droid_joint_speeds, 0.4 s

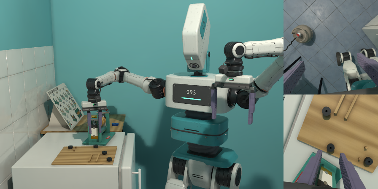R joints 57 108 -57 116 -81 87 -39, 288 -502 107, 0 0 -100, 77 -64 0, 42. L joints -12 137 35 111 -42 87 -140, 353 263 299, 0 0 -100, 0 -100 0, 128. Torso joints 355. Base. Camera 1494 613 607, -82 -55 -18, -55 83 -1

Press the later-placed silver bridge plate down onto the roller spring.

[-0.08, -0.04, -0.26, 0.02, -0.16, -0.31, 0.00, 0.67, 0.00, 0.00, 0.00, 0.00, 0.00, 0.00, 0.00, 0.00, 0.000, 0.000, 0.000, 0.000]
